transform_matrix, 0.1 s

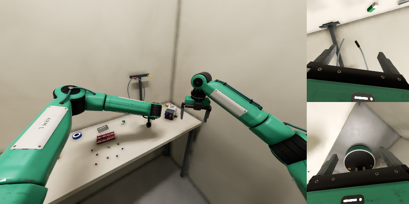R 639 -84 1037, 0 0 -100, 0 -100 0, 110. L 728 273 991, 57 72 -39, -59 69 41, 110. Camera 146 22 1371, 87 21 -46, 23 -97 0
right matrix: 1.000 0.000 -0.002 0.639 0.000 -1.000 -0.002 -0.084 -0.002 0.002 -1.000 1.037; gripper: 0.110
left matrix: -0.570 -0.591 0.570 0.728 0.003 0.693 0.721 0.273 -0.822 0.413 -0.393 0.991; gripper: 0.110

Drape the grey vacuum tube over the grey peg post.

done
